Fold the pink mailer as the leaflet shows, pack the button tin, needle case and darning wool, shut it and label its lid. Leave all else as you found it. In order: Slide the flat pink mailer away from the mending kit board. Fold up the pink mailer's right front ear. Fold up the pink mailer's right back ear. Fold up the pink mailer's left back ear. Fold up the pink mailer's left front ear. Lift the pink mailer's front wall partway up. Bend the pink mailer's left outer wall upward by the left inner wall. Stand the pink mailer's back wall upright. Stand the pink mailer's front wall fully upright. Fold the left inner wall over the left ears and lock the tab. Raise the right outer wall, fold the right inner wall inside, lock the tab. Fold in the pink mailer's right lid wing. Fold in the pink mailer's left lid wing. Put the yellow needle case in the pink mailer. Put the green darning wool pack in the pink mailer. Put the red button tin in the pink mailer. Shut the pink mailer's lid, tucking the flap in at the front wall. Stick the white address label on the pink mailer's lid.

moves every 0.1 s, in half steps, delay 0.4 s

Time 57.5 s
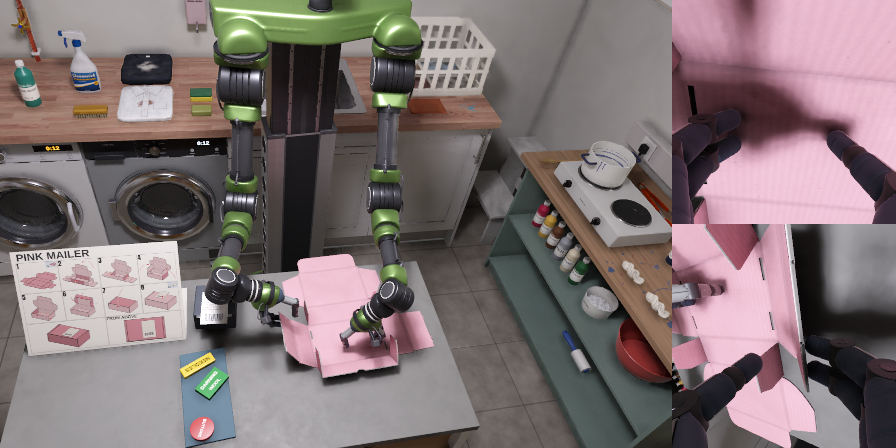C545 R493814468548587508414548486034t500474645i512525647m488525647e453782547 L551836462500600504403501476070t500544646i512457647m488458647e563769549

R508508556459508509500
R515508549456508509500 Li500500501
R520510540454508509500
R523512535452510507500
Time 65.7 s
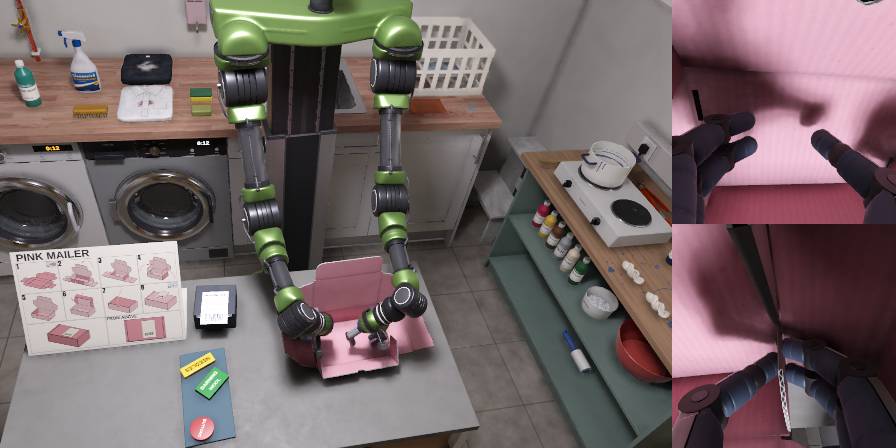C545 R514832464491593535403499477000t500491644i512505646m488505646e472770521 L553829459483598510404486476041t500530646i512471646m488472647e569765543

L559456478489484541500t500503502i500499501m500497501
L562460481490484540500t500508503
L546474488493488529500
hold
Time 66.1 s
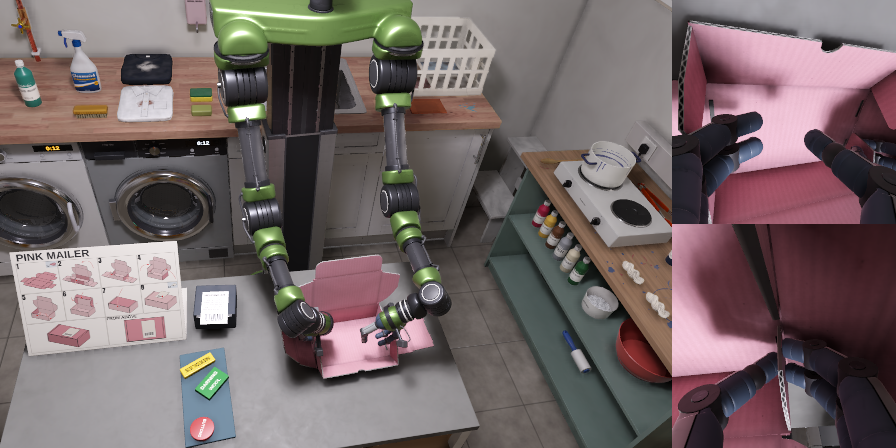C545 R514832464491593535403499477000t500491644i512505646m488505646e472769521 L559818453462592502411464471023t500519643i512478645m488480645e576761541

L507496501497498506500
hold
hold
hold
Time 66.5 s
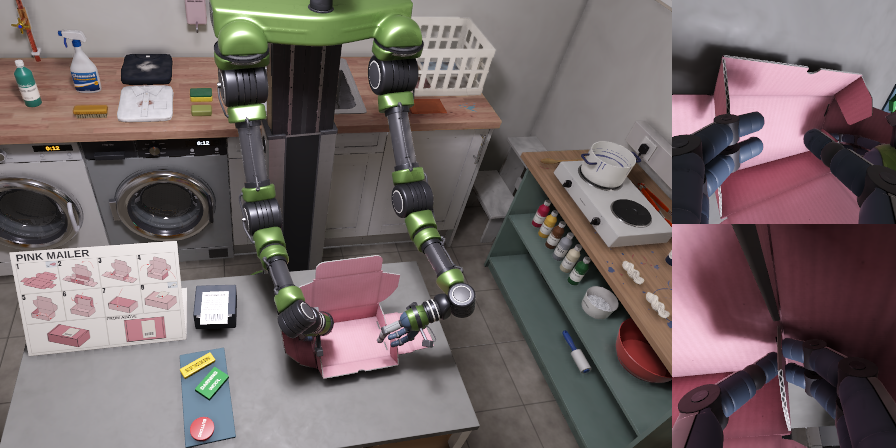C545 R514832464491593535403499477000t500491644i512505646m488505646e472769521 L568812450444582494423445467033t500526645i512476646m488475647e583758539

hold
L499508507
L496516513500502503500
L494518521499504507500
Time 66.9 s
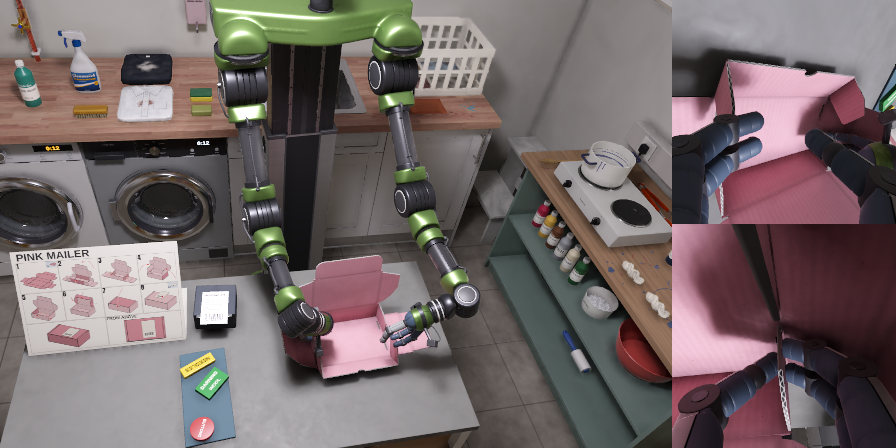C545 R514832464491593535403499477000t500491644i512505646m488505646e472769521 L568812450443582493424444467034t500526645i512476646m488475647e584757539

L494514527497508509500
L491508536495510506500
L490504543493510505500
L485508552492506503500i500497501
L484510556490504502500
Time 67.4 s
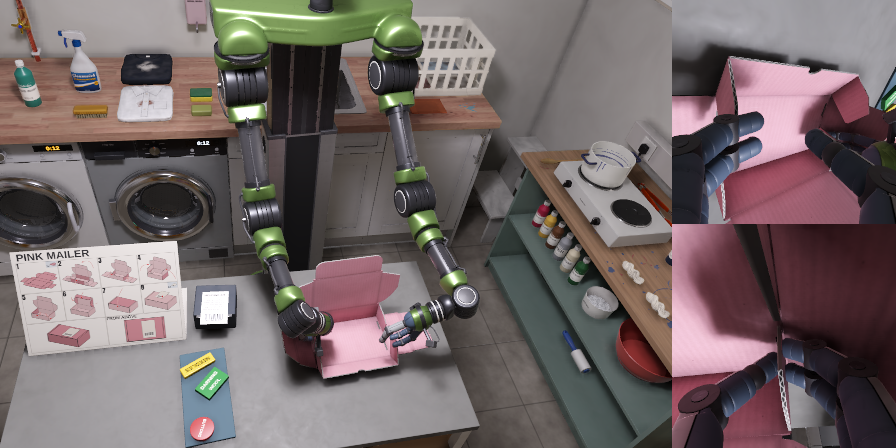C545 R514832464491593535403499477000t500491644i512505646m488505646e472769521 L568814452441580493425442468034t500526645i512476646m488475647e584758540

L482516557489502498500i500495502
L484520556489500498500i500494502
L485526552489500498500i500493502
L485528546490500499500
